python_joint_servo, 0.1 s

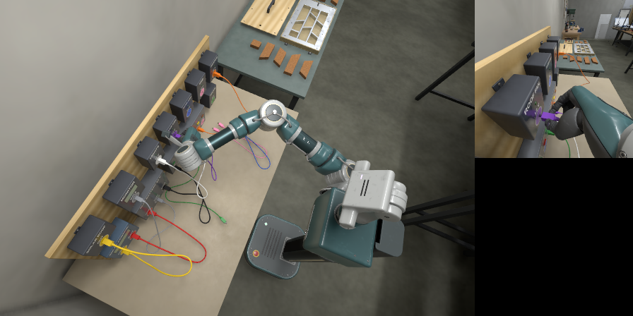R joints 105 15 -107 73 -118 104 -16, 696 -113 317, 59 -9 -81, -16 -99 -1, 1, tips 18 35 124, 18 58 125, 6 45 63, -11 43 56, -22 42 51. Torso joints 776. Base. Camera 378 265 1211, 7 -40 -91, -93 -37 9
arm.servo_j([1.829, 0.270, -1.864, 1.278, -2.052, 1.807, -0.277])
arm.gripper.move(0.001)
arm.move_thumb(0.018, 0.035, 0.124)
arm.move_index(0.018, 0.058, 0.125)
arm.move_middle(0.006, 0.045, 0.063)
arm.move_ring(-0.011, 0.043, 0.056)
arm.move_little(-0.022, 0.042, 0.051)
torso.move(0.776)
base.move(0.000, 0.000, 0.000)

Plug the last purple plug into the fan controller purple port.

arm.servo_j([1.830, 0.271, -1.863, 1.278, -2.054, 1.806, -0.277])
arm.gripper.move(0.000)
arm.move_thumb(0.024, 0.067, 0.108)
arm.move_index(0.022, 0.027, 0.108)
arm.move_ring(-0.010, 0.043, 0.056)
